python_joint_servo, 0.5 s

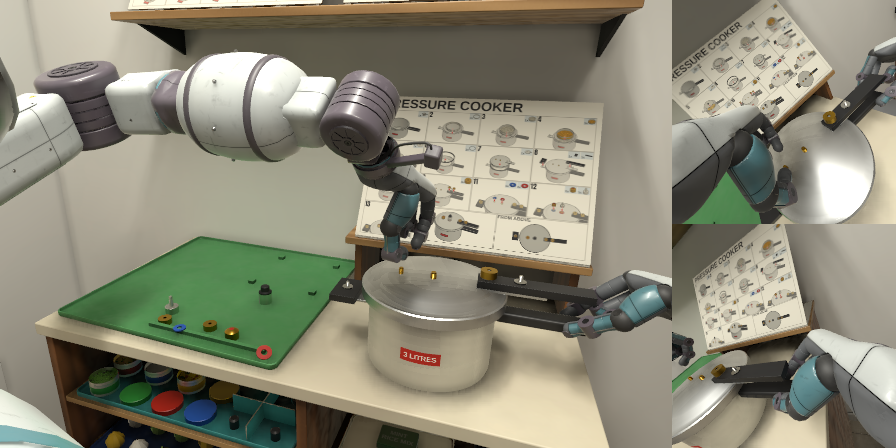R joints 98 61 -54 81 126 -58 9, 827 -321 109, -21 80 -57, 97 25 0, 11, tips 23 37 153, 23 80 154, 9 55 78. L joints 144 24 -94 106 68 -85 84, 749 -80 184, 4 1 -100, -100 0 -4, 18, tips 24 -32 133, 26 -85 135, 9 -54 93. Torso joints 292. Base. Camera 137 -352 455, 79 52 -32, 56 -83 1
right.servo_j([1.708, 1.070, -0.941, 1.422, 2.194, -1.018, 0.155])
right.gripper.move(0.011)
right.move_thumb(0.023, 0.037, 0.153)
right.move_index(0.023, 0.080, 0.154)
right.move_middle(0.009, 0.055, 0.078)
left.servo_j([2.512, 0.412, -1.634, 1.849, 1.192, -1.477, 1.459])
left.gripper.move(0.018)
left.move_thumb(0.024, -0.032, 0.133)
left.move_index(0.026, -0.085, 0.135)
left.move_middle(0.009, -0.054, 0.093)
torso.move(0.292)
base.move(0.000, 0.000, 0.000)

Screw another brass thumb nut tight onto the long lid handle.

right.servo_j([1.709, 1.069, -0.942, 1.421, 2.193, -1.020, 0.159])
right.gripper.move(0.000)
right.move_thumb(0.028, 0.068, 0.142)
right.move_index(0.028, 0.051, 0.143)
left.servo_j([2.486, 0.738, -1.599, 2.071, 1.259, -1.331, 1.138])
left.move_thumb(0.025, -0.031, 0.133)
